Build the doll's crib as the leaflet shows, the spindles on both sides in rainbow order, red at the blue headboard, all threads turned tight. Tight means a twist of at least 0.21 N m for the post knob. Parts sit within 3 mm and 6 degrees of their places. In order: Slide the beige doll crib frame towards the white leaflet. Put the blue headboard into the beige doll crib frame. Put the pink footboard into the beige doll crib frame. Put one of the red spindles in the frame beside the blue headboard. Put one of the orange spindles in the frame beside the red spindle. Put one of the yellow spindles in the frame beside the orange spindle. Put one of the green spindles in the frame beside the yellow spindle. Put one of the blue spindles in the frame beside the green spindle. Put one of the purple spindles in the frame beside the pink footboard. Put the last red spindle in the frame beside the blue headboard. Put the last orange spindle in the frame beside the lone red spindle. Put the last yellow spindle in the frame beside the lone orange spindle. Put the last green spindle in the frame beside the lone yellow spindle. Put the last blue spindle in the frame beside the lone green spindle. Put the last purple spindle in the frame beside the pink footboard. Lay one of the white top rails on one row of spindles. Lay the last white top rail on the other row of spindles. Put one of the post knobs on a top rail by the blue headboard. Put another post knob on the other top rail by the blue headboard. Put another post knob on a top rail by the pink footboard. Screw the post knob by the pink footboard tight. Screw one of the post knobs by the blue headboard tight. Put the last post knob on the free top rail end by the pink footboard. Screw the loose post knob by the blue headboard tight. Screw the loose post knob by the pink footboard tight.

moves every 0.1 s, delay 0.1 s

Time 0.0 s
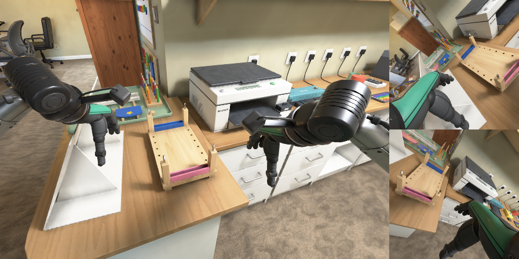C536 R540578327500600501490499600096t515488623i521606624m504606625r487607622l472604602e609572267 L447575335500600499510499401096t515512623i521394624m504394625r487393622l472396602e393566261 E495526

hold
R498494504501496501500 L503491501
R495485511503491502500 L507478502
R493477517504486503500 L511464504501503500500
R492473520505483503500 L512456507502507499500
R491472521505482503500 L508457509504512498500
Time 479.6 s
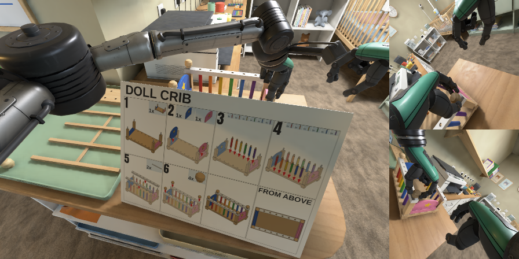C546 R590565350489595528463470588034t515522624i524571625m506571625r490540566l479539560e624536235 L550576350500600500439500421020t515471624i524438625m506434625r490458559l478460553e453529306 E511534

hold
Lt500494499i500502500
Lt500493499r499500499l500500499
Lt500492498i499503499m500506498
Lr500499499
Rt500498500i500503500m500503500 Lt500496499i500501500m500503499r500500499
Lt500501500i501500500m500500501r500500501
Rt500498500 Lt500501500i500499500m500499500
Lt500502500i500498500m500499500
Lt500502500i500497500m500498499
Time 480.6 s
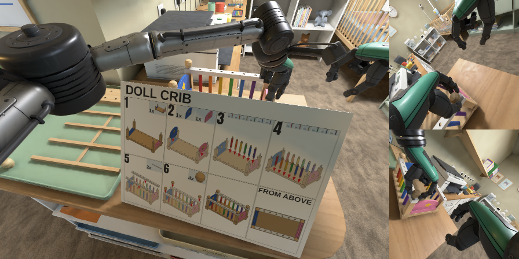C546 R590565350489595528463470588039t515520624i524574625m506574625r490540566l479539560e624536235 L550576350500600500439500421024t515473624i524437625m505432625r490457558l478459552e453529306 E511534

Lt500503500i500497500m500497500
Lt500507500i500490500m500493500r500501503l500500501
Lm500495500r500502504l501502505
Lm501498500r500501502
Lr500500502l500501502
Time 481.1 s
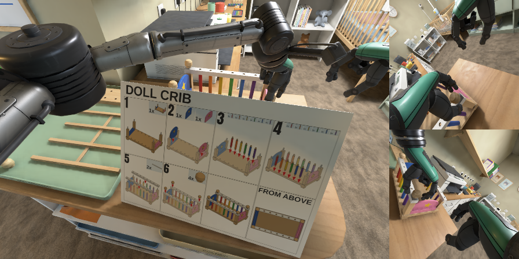C546 R590565350489595528463470588039t515520624i524574625m506574625r490540566l479539560e624535235 L550576350500600500439500421038t515480624i524427625m506426625r490459561l479461556e453529306 E511534

Lr500500502l500500502
Ll501501502
Lr500500502l501501502
Lr500500502l500500502
Lr500500502
L500499500
L500495500r500501501
L500488500
L494480501500503500500e493488499
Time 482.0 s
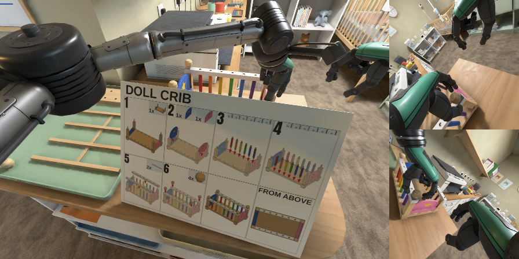C546 R590565350489595528463470588039t515520624i524574625m506574625r490540566l479539560e624535234 L550575350500600500439500421039t515480624i524427625m506426625r490460566l478461559e453528306 E511534

L484473504500507500500e484488500
L473475508501512500500
L464485511500516500500
R495499500498497499500 L459494513500518500500
R486499501495492497500 L457497513500519500500
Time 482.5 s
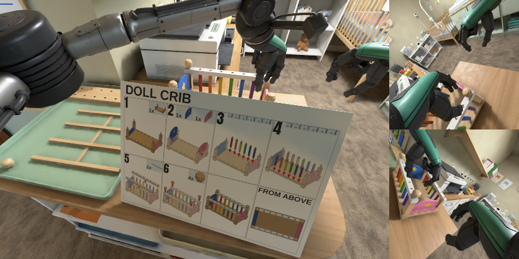C546 R590565350489595528463470588039t515520624i524574625m506574625r490540566l479539560e624535235 L539565354500600500426500433039t515480624i524426625m507426625r490460566l478461559e440527306 E511534

R478497502493488495500 L458498513500519500500
R474497503492486494500 L458498513500519500500e473508496
R473497502491485494500 L458498513500519501500e478506496
R472497502491485494500 L458498513500519501500e480506495
R471498501492484494500 L458500512500519501500
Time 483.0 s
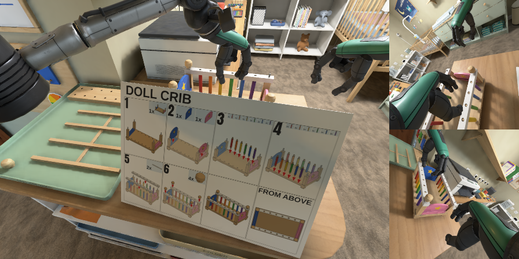C546 R577564350494599511440488579039t515520624i524574625m506574625r490540566l479539560e618533248 L516564361500600500407500464039t515480624i524427625m507426625r490460566l478461559e427531304 E511534

R470497502493483495500 L458499513500519500500
R469498502494483496500 L458499512499519501500
R468498501495483497500 L458500512500519501500
R467499501497482497500e480496524 L459500512500519501500
R467499501499481499500e481497521 L458501512500519501500
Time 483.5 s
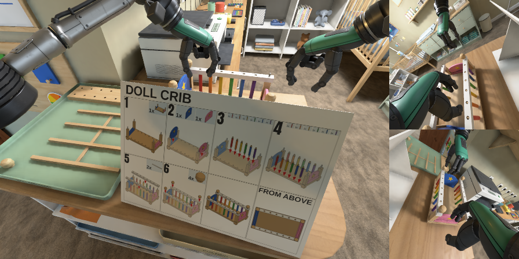C546 R564563351499600501421499561039t515520624i524574625m506574625r490540566l479539560e609532261 L497564366501600500400501494039t515480624i524426625m507426625r490460566l478461559e423534303 E511534

R468500501500482500500e482499518 L461500511500518501500
R469501500500483500500 L465502510500516501500
R475503500500486500500 L475503507500512501500
R486506500500492500500 L486506504500507501500
R496507500 L495506501500503501500
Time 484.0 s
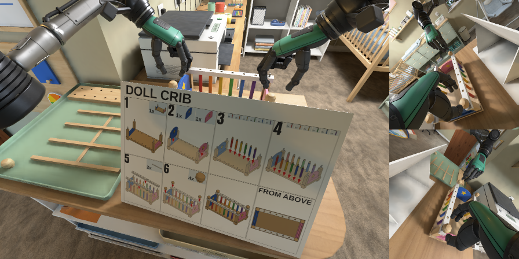C546 R549565351500600500407500536039t515520624i524574625m506574625r490540566l479539560e601532269 L480565371501600500402501520039t515480624i524426625m507426625r490460566l478461559e428533304 E511534

L499504500
R500501499
hold
hold
R500500500
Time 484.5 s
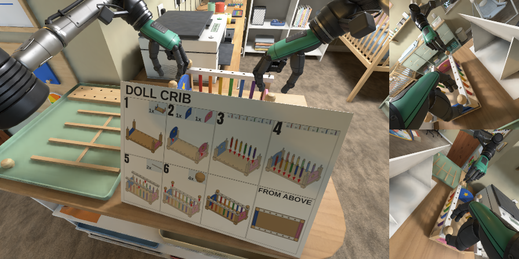C546 R548566351500600500407500536039t515520624i524574625m506574625r490540566l479539560e601533269 L479566371500600500402500521039t515480624i524426625m507426625r490460566l478461559e428534305 E511534

hold
R500500500500499500500
hold
R501504501 L501505500
R503514505 L502515501
R504522506 L502523501
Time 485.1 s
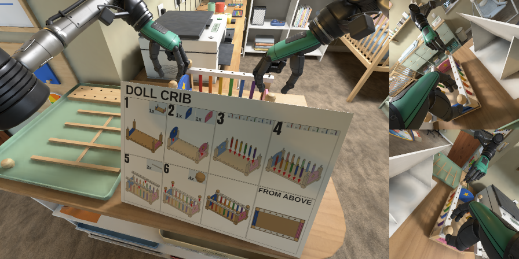C545 R549568352500600500406500535039t515520624i524574625m506574625r490540566l479539560e600534269 L480569372500600500402500521039t515480624i524426625m507426625r490460566l478461559e428535305 E511534

R502524504 L501525501
R501520501 L500520501
R500514500 L500514500
R500509499 L500508499
R500506500 L500506499
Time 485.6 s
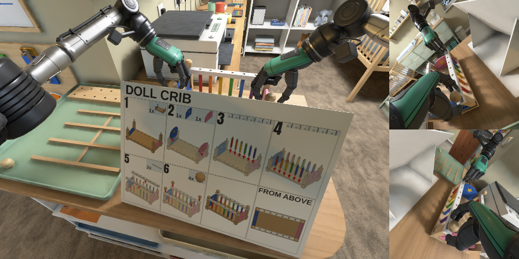C546 R549577353500600500406500535039t515520624i524574625m506574625r490540566l479539560e600538269 L480578372500600500402500521039t515480624i524426625m507426625r490460566l478461559e428539304 E511534

R500505500 L500505500
Le499497500
Rm500500501e501498499 Li499499500
Ri500501501m500501501
Li499499501m500499500
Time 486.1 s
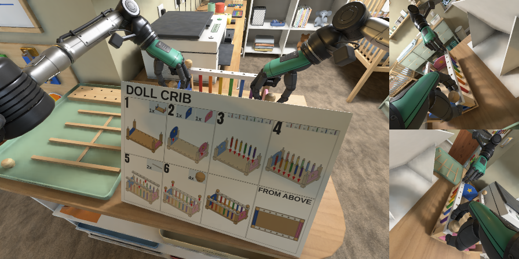C545 R549578353499600501406499535038t515520624i524573625m506573625r490540566l479539560e600538270 L480578372501600500402501521039t515480624i524427625m506427625r490460566l478461559e427539305 E511534

Rt500501500i500499501m500499501 L500502501500498500500t500498500i500501501m500501500
R501504500499498499500t501505500i500499500m500498500 L500501501500488500500t501496500m500502500
R501503500499496499500t501510499i500496499m500496499r500500498l500500498 L499501502500477500500t501489498i500504499m500505499r500499498l501499498
R501503500499495499500t500500501i500499500m500499500r500500501l501500500 L498500502500470500500t500500501i500499500m500501500r500500501l501500500
R500502499500495499500t500497500r500500501l500500501 L499499501500469500500i500499500r500500501l500500501
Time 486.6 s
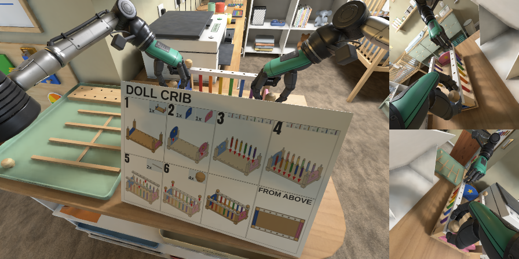C546 R549578353499600500405499531031t516526624i523572625m506571625r490540565l479539559e599538270 L480578372500600500400500496029t516473623i524430625m506430625r490459565l479461558e418540301 E511534

R501501499500495499500t499495500l500500501 L500498500500469500500t499505501m500498501
R501500499500495499500t500498500 L501497500500469499500t500502500
R500500499499494500500i501499500m500501500 L501497500500469499500e479494488
R500499499499494500500 L500496500500469499500
R500499500500495500500 L500497499500470499500
